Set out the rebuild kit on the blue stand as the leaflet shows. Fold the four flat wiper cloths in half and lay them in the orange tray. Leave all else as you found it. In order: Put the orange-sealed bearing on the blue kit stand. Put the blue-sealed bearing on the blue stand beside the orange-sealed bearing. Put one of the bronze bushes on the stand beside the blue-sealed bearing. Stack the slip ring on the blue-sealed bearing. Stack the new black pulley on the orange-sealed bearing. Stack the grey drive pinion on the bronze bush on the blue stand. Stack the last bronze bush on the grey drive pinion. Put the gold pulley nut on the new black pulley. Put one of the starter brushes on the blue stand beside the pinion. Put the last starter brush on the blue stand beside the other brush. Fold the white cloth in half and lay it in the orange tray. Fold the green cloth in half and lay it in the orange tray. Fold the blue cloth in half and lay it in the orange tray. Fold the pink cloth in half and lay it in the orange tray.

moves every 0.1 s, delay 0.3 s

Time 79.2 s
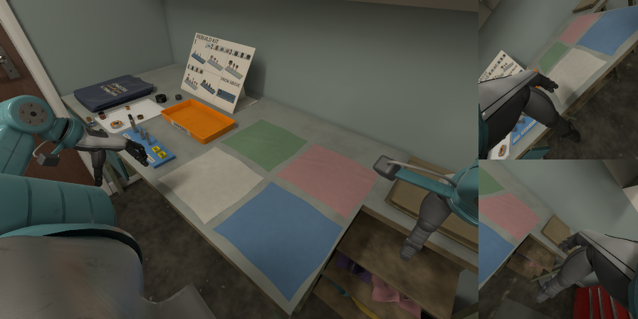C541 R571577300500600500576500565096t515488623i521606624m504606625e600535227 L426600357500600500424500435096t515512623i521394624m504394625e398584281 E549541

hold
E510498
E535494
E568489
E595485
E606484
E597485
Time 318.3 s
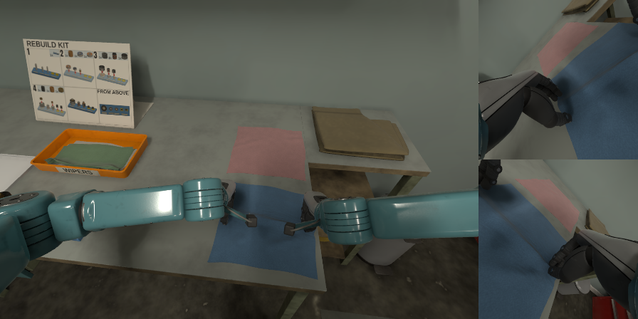C545 R544631326500600500514500599000t516533623i522546624m504551624e604551281 L493628334500600500486500401045t515482625i521422625m504422626e416580297 E507545

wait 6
L500501500
L500502500
L500504500
L501505500
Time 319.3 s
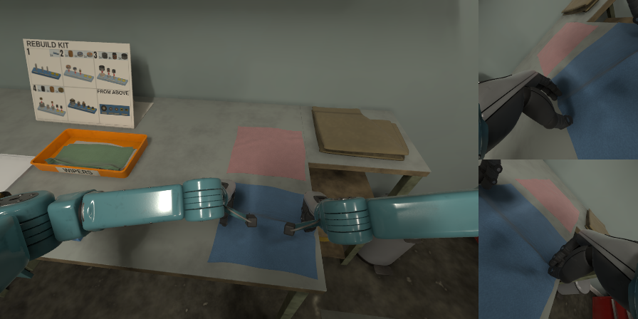C545 R544631326500600500514500599000t516533623i522546624m504551624e604551281 L493628334500600500486500401049t515485625i521421625m504421625e416580297 E507545

L501505500
L500504500
L500503499
hold
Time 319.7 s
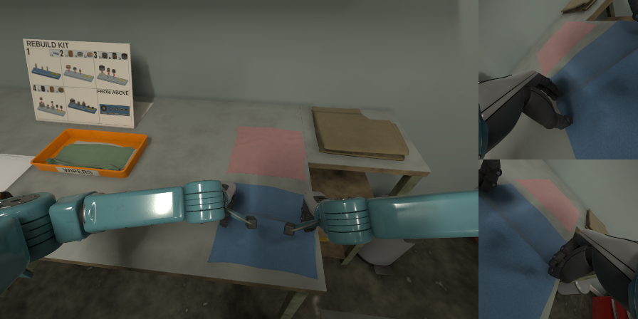C545 R544631326500600500514500599000t516533623i522546624m504551624e604551281 L493630334500600500486500401049t515485625i521421625m504421625e416580296 E507545

hold
Lt500497500i500503500m500503500
Lt500495500i500505500m500505500
hold
Lt500495500i500505500m500505500
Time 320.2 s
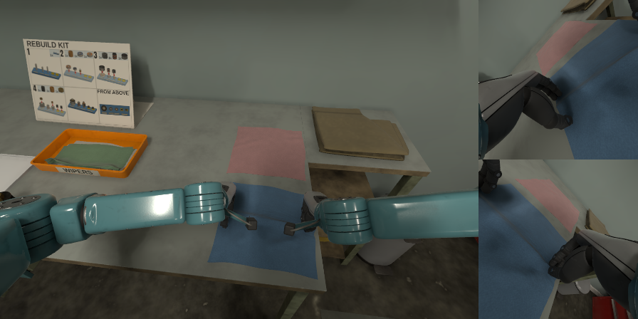C545 R544631326500600500514500599000t515533623i522546624m504551624e604551281 L493630334500600500486500401048t515485625i521421625m504421625e416581296 E507545

Lt501495500i500504500m500505500
Lt501494500i500504500m500505500
Li500504500m500505500
Lt501494499i500504500m500505500
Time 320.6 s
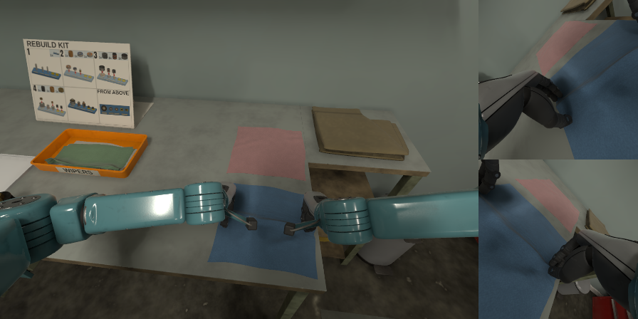C544 R544631326500600500514500599000t515533623i522546624m504551624e604551281 L493630334500600500486500401042t514483625i521427625m504425625e417581296 E507545

Lt500493499i500504500m500505500
Li500505500m500505500
Lt500496500i500505500m500505500
Lt500496500i500505500m500506500
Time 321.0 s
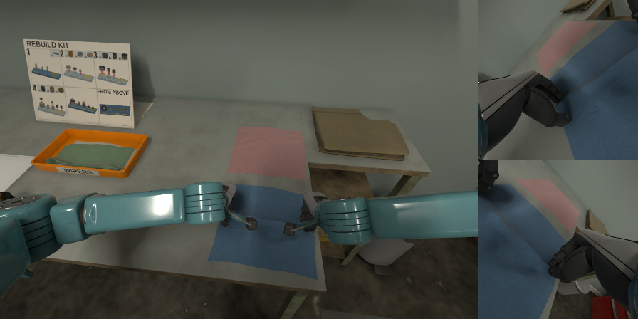C544 R544631326500600500514500599000t515533623i522546624m504551624e604551281 L493630334500600500486500401035t515481625i521431625m504429625e417581296 E507545

Li500505500
Lt500496500i500505500m500501499
Lt500496500i500505500
Lt500496500i500505500
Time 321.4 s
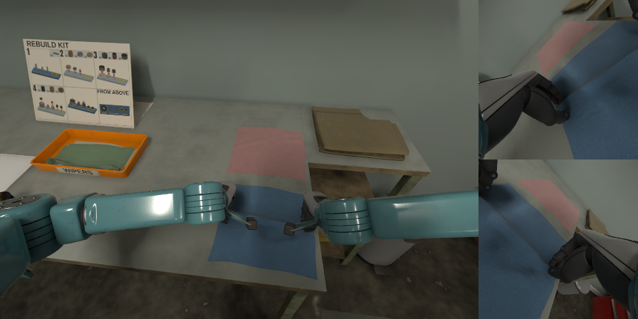C545 R544631326500600500514500599000t515533623i522546624m504551624e604551281 L493630334500600501486501401023t515473624i521437625m504433626e416581296 E507545

Lt500496500i500507499
Lt500496500i500502499
Lt500496500
Lt500496500
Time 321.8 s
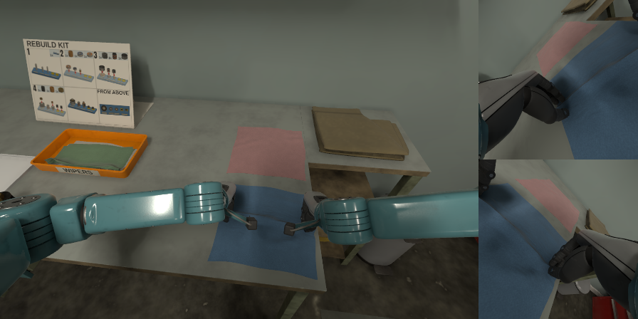C545 R544631326500600500514500599000t515533623i522546624m504551624e604551281 L493630334500600501486501401017t515469624i521440626m504434625e416581296 E507545

Lt500496500
Lt500495500
Lt500495500
Lt500494499
Lt500496499i500501500
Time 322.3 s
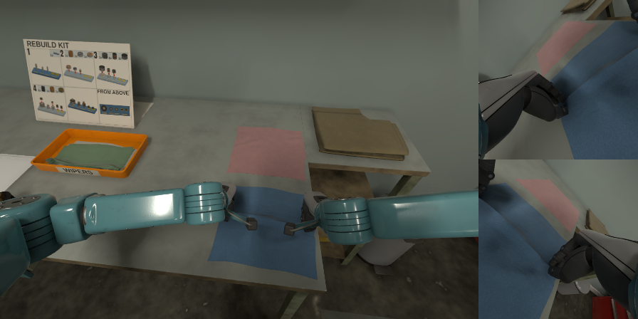C544 R544631326500600500514500599000t515533623i522546624m504551624e604551282 L493630333500600500486500401012t515465625i521442625m504434625e416581296 E507545

Lt501492497i500504499m501502500
Lt501488496i500507498m501503499
hold
hold
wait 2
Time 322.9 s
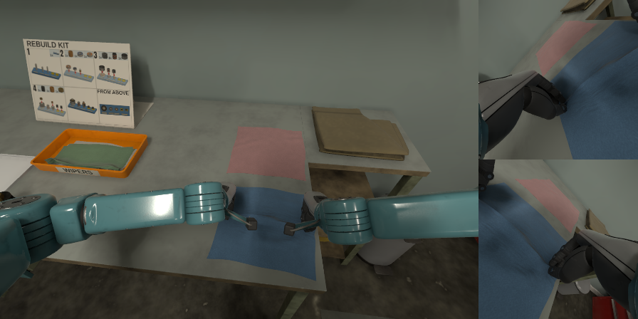C545 R544631326500600500514500599000t515533623i522546624m504551624e604551281 L493631334500600500486500401003t515458623i521445625m504436624e417581296 E507545

Lm500501500
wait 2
R500499500 L500500500
R500496500 L500497500
R500491501 L500491500
R500485500 L500485500
R500480500 L500481500
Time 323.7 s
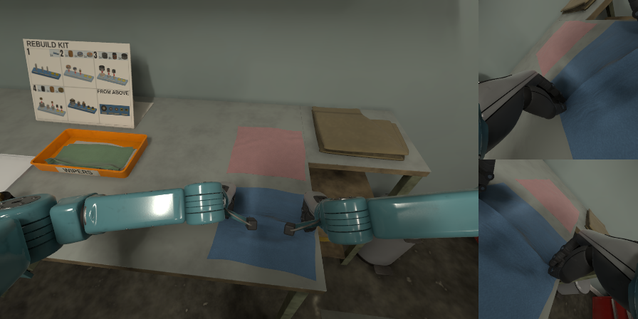C545 R544630326500600500514500599000t515534623i522546624m504551624e604551281 L493630334500600500486500401001t515458623i521445625m505437624e416581296 E507545

R500477500 L500477500
R500474500 L500475500
R500474500 L500474500e501487508
R500475500 L500475501
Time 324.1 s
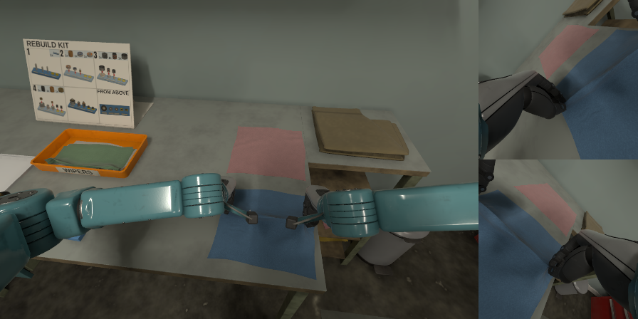C545 R544623326500600500514500599000t515534623i522546624m504551624e605548281 L493624333500600500486500401001t515457623i521445625m505437624e416579297 E507545

R500475500 L500475501
R500474500 L500475500
R500474500 L500474500
R500474500 L500475500
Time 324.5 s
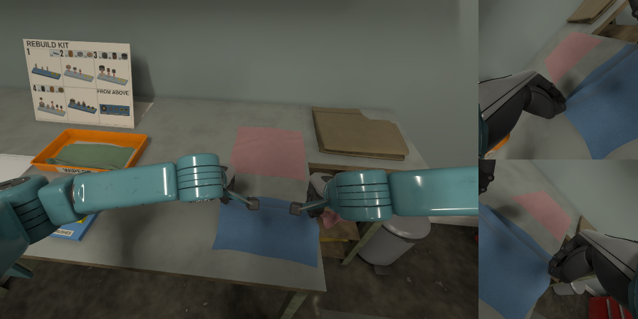C545 R544612326499600500514500599000t515534623i522546624m504551624e607542280 L493613334500600500486500401001t515457623i521445625m505437624e416574300 E507545

R500475501 L500475500
R499475502 L500475501
R499475504 L500475503e503485507
R498476508 L499476507
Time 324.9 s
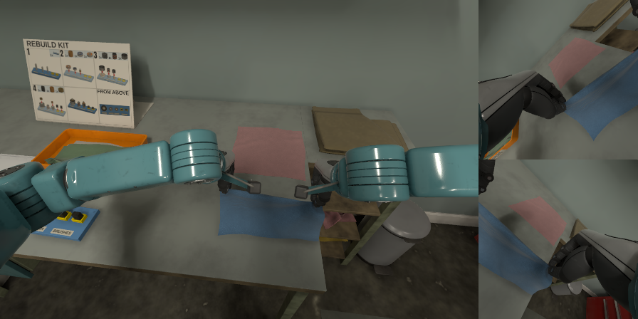C545 R544601326499600500514500599000t515534623i522546624m504551624e608536279 L493602334500600500486500401001t515457623i521445625m505437624e417570302 E507545

R497478511 L497478511499499500500
R496481515500499499500 L496481515
R495484519 L495484518
R495489520e490491506 L495488518
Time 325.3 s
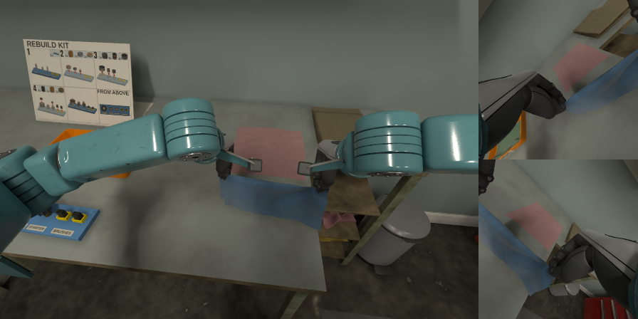C545 R543592328500600500514500599000t515534623i522546624m504551624e608530279 L492593335500600500486500401001t515457623i521445625m505437624e418565305 E507545

R496493518 L495492517
R496495515 L495495515501499500500
R497497512 L496497512
R498499508 L498498508
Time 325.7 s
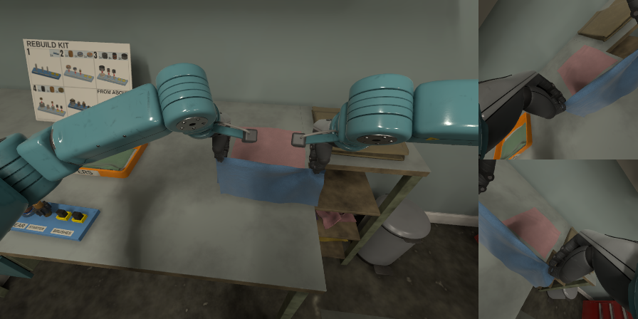C545 R541585336500600500513500599000t515534623i522546624m504551624e605526281 L490586343500600499487499401001t515457623i521445625m505437624e418561307 E507545

R499499505 L499498505
hold
hold
hold
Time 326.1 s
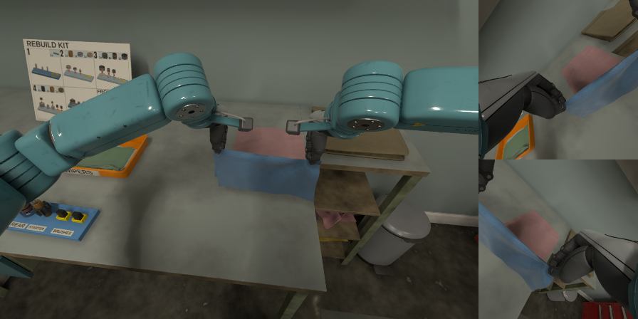C545 R540584340500600500513500599000t515534623i522546624m504551624e602525282 L489585347500600500488500401001t515457623i521445625m505437624e418559307 E507545

hold
hold
hold
hold
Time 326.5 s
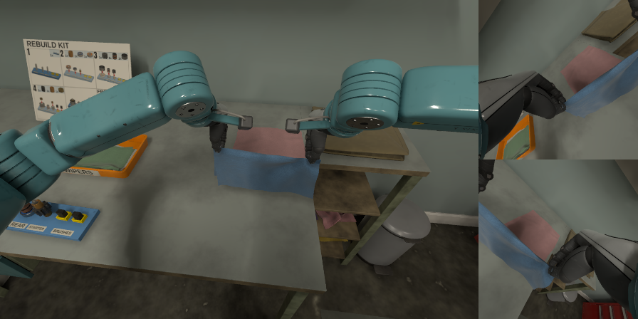C545 R540584341500600500513500599000t515534623i522546624m504551624e602525283 L489584348500600500488500401001t515457623i521445625m505437624e418559307 E507545

hold
hold
hold
hold
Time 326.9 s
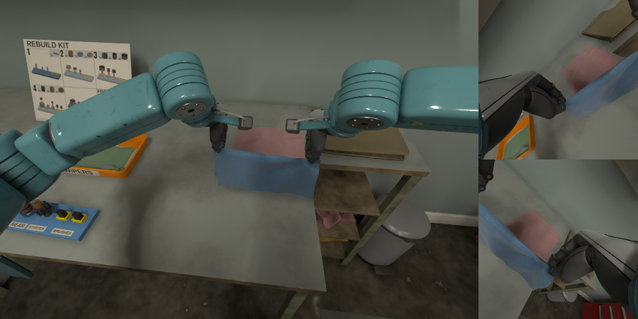C545 R540584341500600500513500599000t515534623i522546624m504551624e602525283 L489584348500600500488500401001t515457623i521445625m505437624e418559307 E507545

hold
hold
hold
B500502500
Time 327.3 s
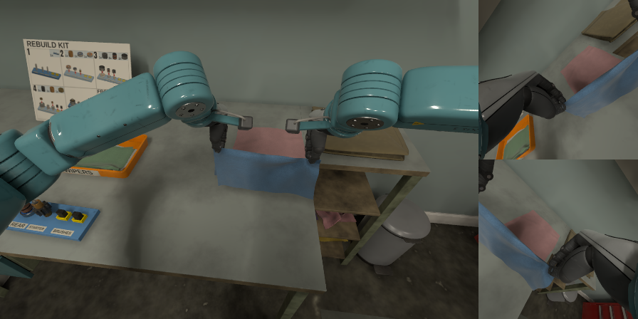C545 R540584341500600500513500599000t515534623i522546624m504551624e602525283 L489584348500600500488500401001t515457623i521445625m505437624e418559307 E507545

B501508500
B502516500
B503524500
B503531500
B503537499
R499500500 B504543499
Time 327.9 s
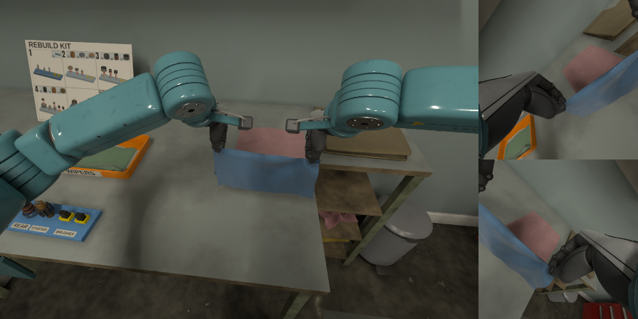C544 R540584341500600500513500599000t515534623i522546624m504551624e601525283 L489584348500600500488500401001t515457623i521445625m505437624e417559307 E507545

B505549500
B506554500
B506559499
B507563499
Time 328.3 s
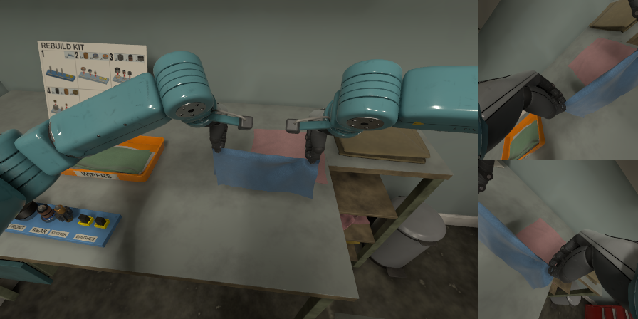C544 R540584341500600500513500599000t515534623i522546624m504551624e602525283 L489584348500600500488500401001t515457623i521445625m505437624e418559307 E507545

B507565500
B507567500
B507569499
B507570499
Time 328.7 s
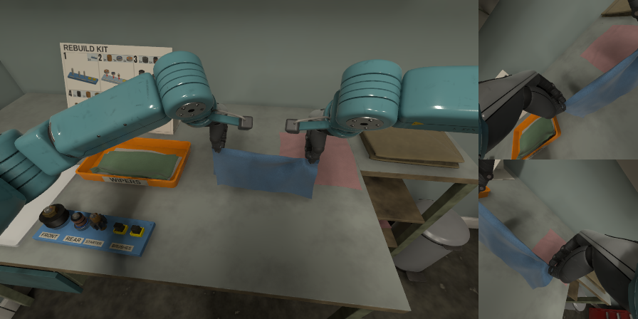C544 R540584341500600500513500599000t515534623i522546624m504551624e602525283 L489584348500600500488500401001t515457623i521445625m505437624e418559307 E507545

B507570499
B507569500
B507567500
B507565499
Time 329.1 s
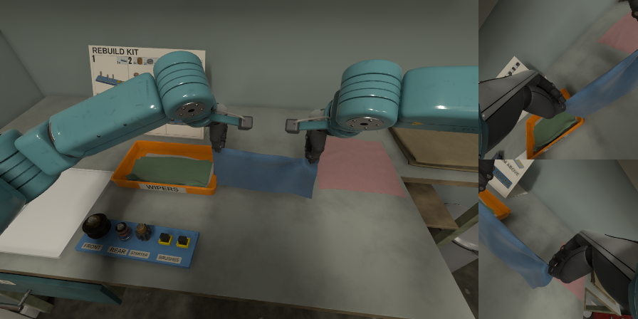C545 R540584341500600500513500599000t515534623i522546624m504551624e602525283 L489584348500600500488500401001t515457623i521445625m505437624e418559307 E507545

B507562499
B506557500
B505552500
B505547499
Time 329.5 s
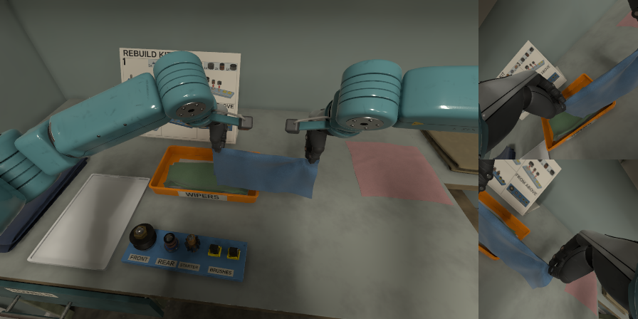C545 R540584341500600500513500599000t515534623i522546624m504551624e602525283 L489584348500600500488500401001t515457623i521445625m505437624e418559307 E507545

B504542499
B503535500
B503528500
B503522500
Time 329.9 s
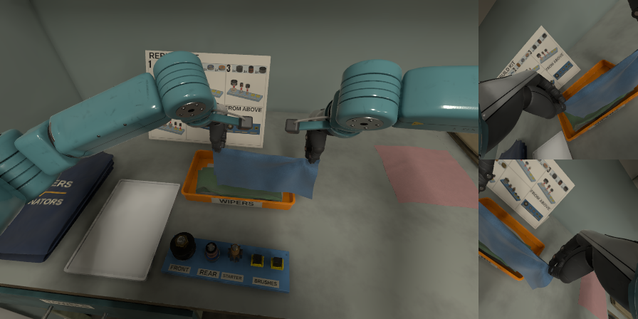C545 R540584341501600500513500599000t515534623i522546624m504551624e602525283 L489584348500600500488500401001t515457623i521445625m505437624e418559307 E507545

B502514500
B500507500
hold
hold
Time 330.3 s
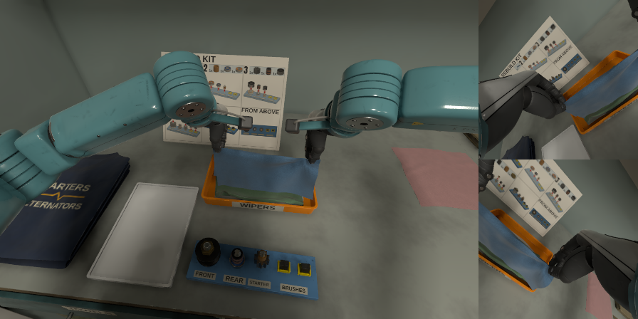C545 R540584341501600500513500599000t515534623i522546624m504551624e602525283 L489584348500600500488500401001t515457623i521445625m505437624e418559307 E507545

hold
hold
hold
hold
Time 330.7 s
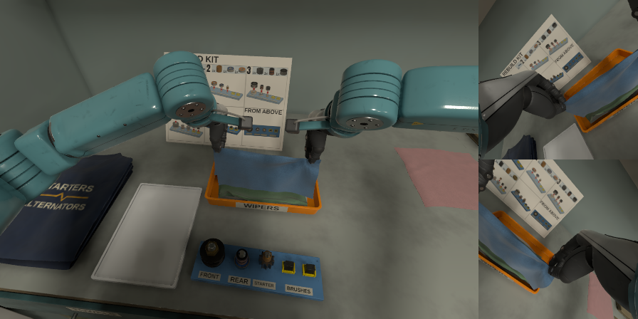C544 R540584341500600500513500599000t515534623i522546624m504551624e602525283 L489584348500600500488500401001t515457623i521445625m505437624e418559307 E507545

hold
hold
hold
hold
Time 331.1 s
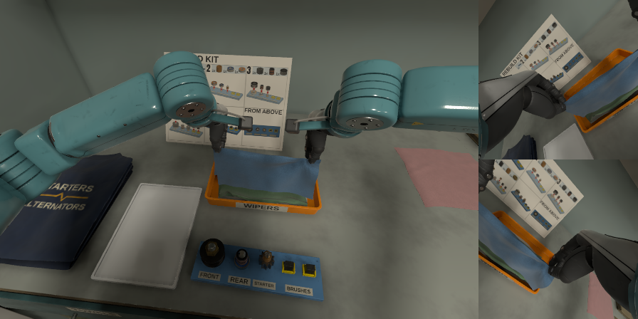C545 R540584341500600500513500599000t515534623i522546624m504551624e602525283 L489584348500600500488500401001t515457623i521445625m505437624e418559307 E507545

hold
hold
hold
hold
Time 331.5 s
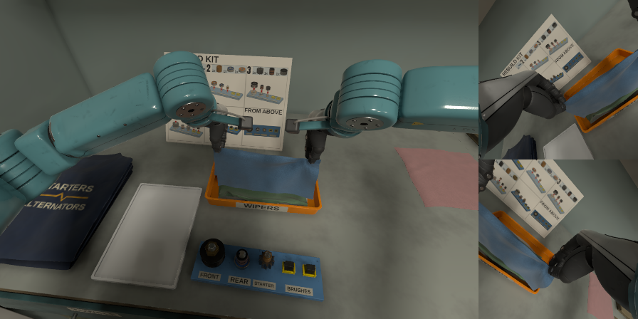C545 R540584341500600500513500599000t515534623i522546624m504551624e602525283 L489584348500600500488500401001t515457623i521445625m505437624e418559307 E507545

hold
hold
R500500502 L500500502
R501501504 L500499504
R501501508500499500500 L501499507
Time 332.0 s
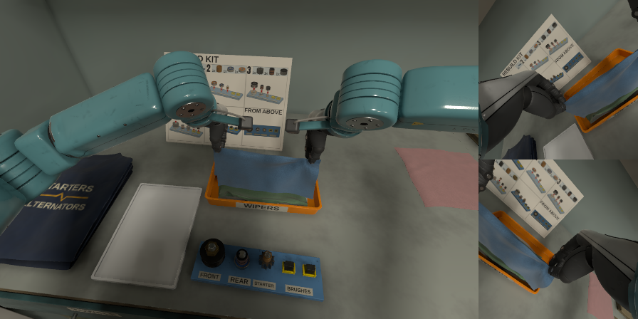C545 R540584341500600500513500599000t515534623i522546624m504551624e602525283 L489584348500600500488500401001t515457623i521445625m505437624e418559307 E507545

R502501513 L502500510
R502500518500498500500 L502501514500499500500
R503500522 L502501518500498500500
R503500523500498500500 L502500519501497500500
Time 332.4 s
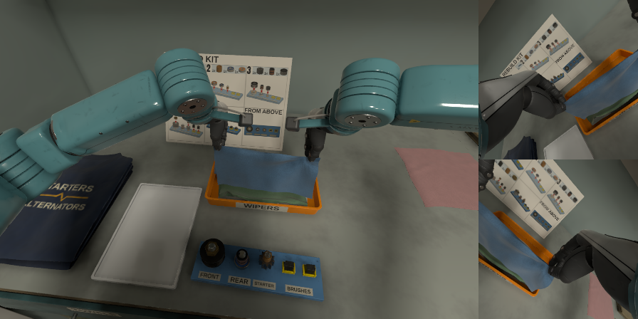C545 R540584343500600500512500599000t515534623i522546624m504551624e601526283 L489584350500600500488500401001t515457623i521445625m505437624e418559307 E507545

R503500523500497500500 L502500519
R503500523 L502500519500498500500
R503501523501498501500 L503501519500498500500
R503501523501498501500 L503501519501498500500
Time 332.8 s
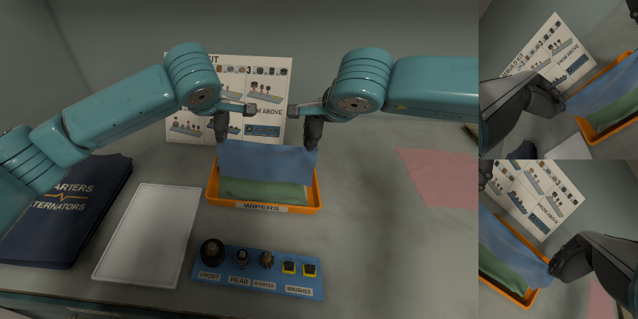C545 R541584352501600499509501600000t515534623i522546624m504551624e599527285 L490584357500600500491500400001t515457623i521445625m505437624e422558308 E507545

R503500523501498500500 L502501519501497500500
R502500523501497500500 L502500519
R503501523 L503500519500498500500
R503503523500498500500 L503502519500498500500
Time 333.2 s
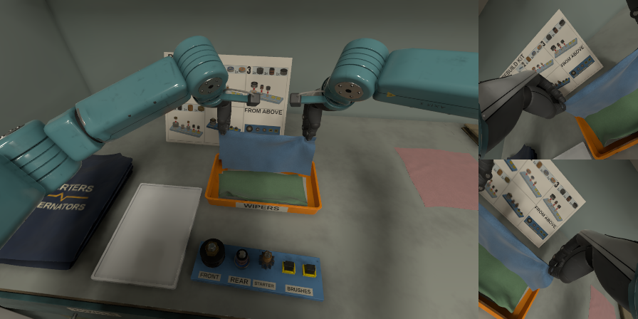C545 R543585361500600499507501600000t515534623i522546624m504551624e596529287 L491585364500600500493500400001t515457623i521445625m505437624e426557309 E507545

R502506522500498500500 L502506518501498500500
R502511519501498500500 L501511516501498500500
R502513517501498500500 L502514513500498499500
R502516515 L502516512500498499500
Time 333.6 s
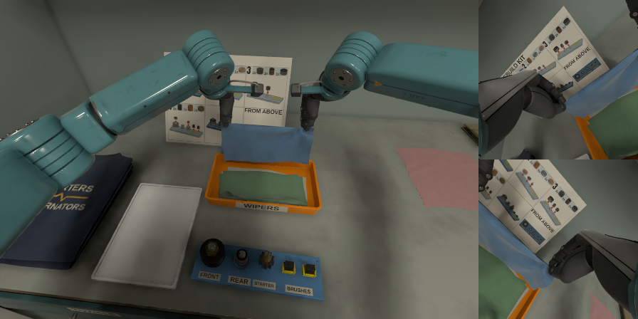C545 R544585372500600499503501600000t515534623i522546624m504551624e590531290 L492585373500600500497500400001t515457623i521445625m505437624e431555311 E507545

R501517513500498500500 L502517509501498500500
R500519508501497500500 L501519502501497500500e502505499
R500519503501496500500 L500519496500496500500
R500518498 L499518495
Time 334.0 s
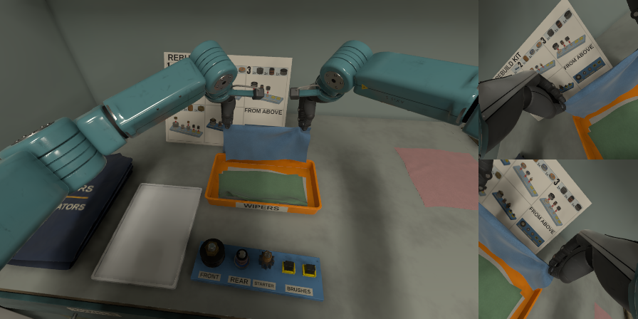C545 R545591379500600500500500600000t515534623i522546624m504551624e585535293 L493591379500600500500500400001t515457623i521445625m505437624e435557311 E507545

R500516496500500500500 L499517496500500500500
R500514495500502500500 L499513498
R499510496500502500500 L499510499500502500500
R500507497 L500507500
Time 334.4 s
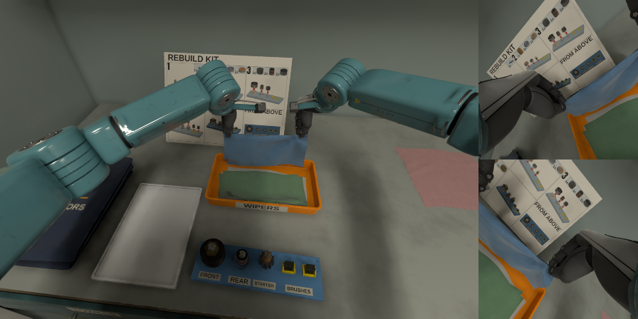C545 R545599380500600500496500600000t515534623i522546624m504551624e583540294 L493599378500600500504500400001t515457623i521445625m505437624e436560310 E507545

R500505498500501500500 L500504500500501500500
L501502500
hold
L500500500
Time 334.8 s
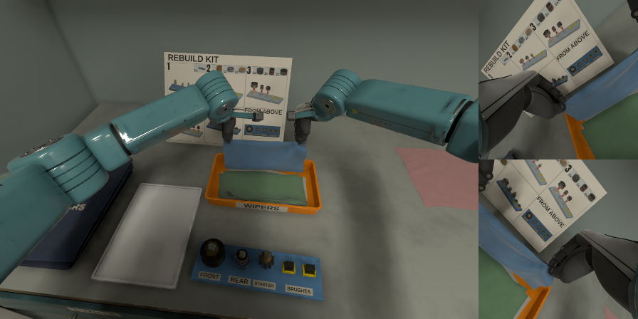C545 R545603378500600500498500600000t515534623i522546624m504551624e584542293 L493603378500600500502500400001t515457623i521445625m505437624e435562309 E507545

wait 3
R500501499 L500502499501501500500
R500503497501500499500 L499504498
R500506494502501499500 L499507495502501500500
R500509491503501500500 L499509492502501500500
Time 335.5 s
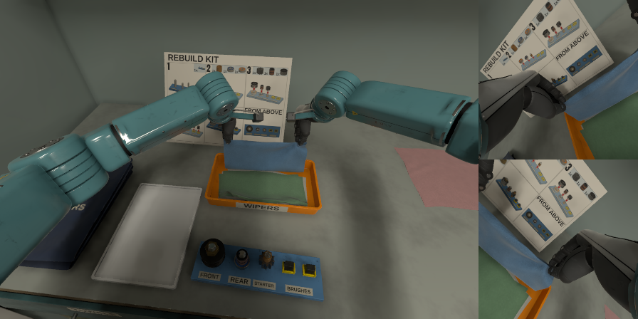C545 R545604378500600500499500600000t515534623i522546624m504551624e584542293 L493604378500600500501500400001t515457623i521445625m505437624e435562309 E507545

R499511488504501500500 L499510490504501500500
R499511484505502500500 L499511488505502500500
R498511481505504500500 L498512486506504500500
R498512478506504500500 L497512485506504500500
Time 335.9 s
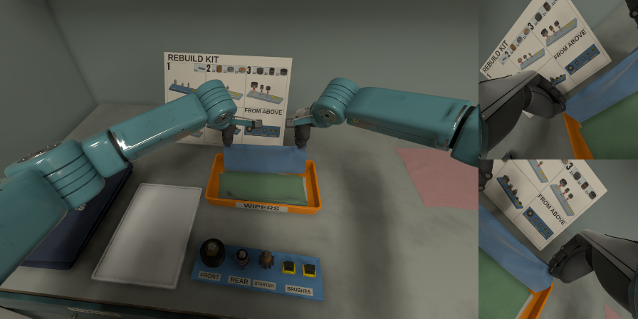C545 R545606376501600503500497600000t515534623i522546624m504551624e587543292 L493606376500600503500503400001t515457623i521445625m505437624e432565308 E507545

R497513477506504500500 L498512485506504500500
R497513476506504500500 L498512484506504500500
R498511476506504499500 L498511484506504499500
R498510475506505499500 L497510484506505499500e483508491
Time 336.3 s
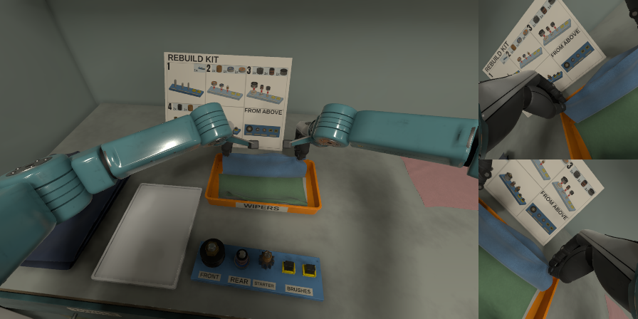C545 R544611369501599511504489599000t515534623i522546624m504551624e593545289 L492611371501599511495511401001t515457623i521445625m505437624e426570305 E507545

R496510475506505499500 L498510483506505499500e484507491
R497509475505504499500 L498510483506505499500e486507491
R497508477505504500500 L498509485505504499500
R497507480504504500500e500506499 L498507487504503500500
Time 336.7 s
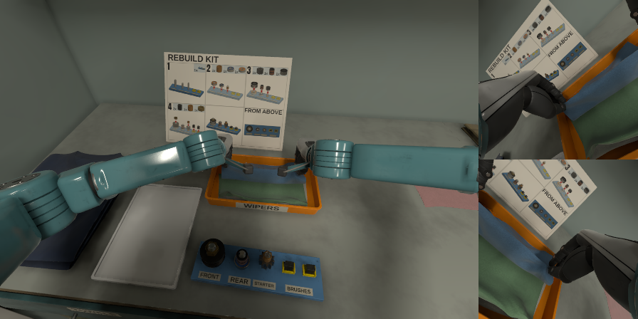C545 R543615359503598520510480597000t515534623i522546624m504551624e597549287 L491615364502598520489520403001t515457623i521445625m505437624e419574301 E507545

R498506484503503499500e497501502 L499505489503503500500
R498505488503502499500e496497503 L499505491503503500500
R499504491e496495503 L499503494
R499502495501501500500e496495503 L499502497
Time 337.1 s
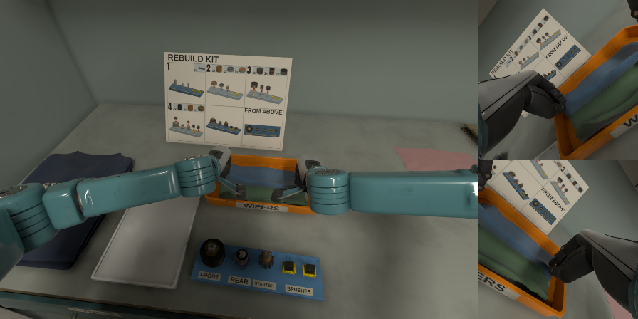C545 R542619349505596527516472595000t515534623i522546624m504551624e598553285 L490619358505596527484528405001t515457623i521445625m505437624e414577298 E507545

R500501498 L500501499
hold
hold
hold
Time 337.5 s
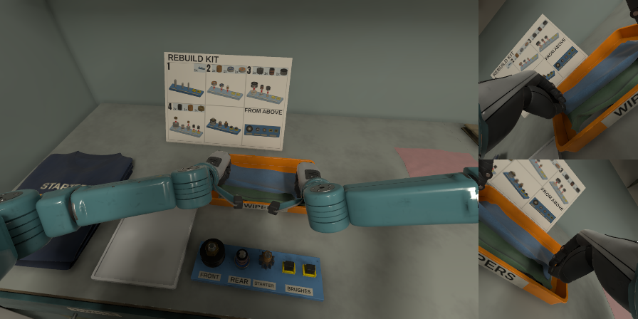C545 R541620345506595530518469593000t515534623i522546624m504551624e597551286 L490620355506595530481531407001t515457623i521445625m505437624e412578296 E507545

Rt501505499i499497499m500501500 Lt501497499i499503499
Rt501500500i500506501m500507501 Lt501505501i500497500m500498501
Rt500494501i500515502m500513502 Lt501513501i500491500m500496501
Rt500492501i500519502m500514501 Lt501516502i500489501
Ri500516500 Lt500512501
hold
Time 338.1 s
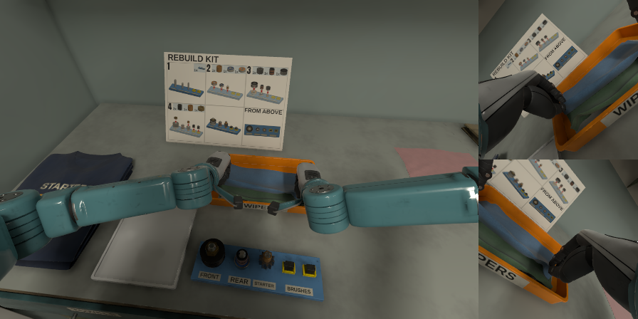C545 R541620345506595530518469593000t515535623i521547624m504553624e597551286 L490620355506595530481530407002t514458623i521444625m505437624e412578296 E507545

hold
Ri500501500
hold
hold
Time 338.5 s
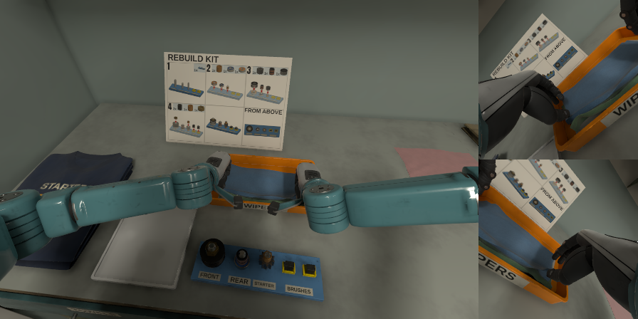C545 R541620345506595530518469593024t515527624i521566625m504566625e597551286 L490620355506595530481530407024t515472624i521434626m505434625e412578296 E507545

R500498500499500500500 L500498500
R499496500498500500500 L500496500499499500500
R500492502496499500500 L500492501497499500500
R500488504494499501500 L501488502494499500500
R501485507493499501500 L501485504492499501500
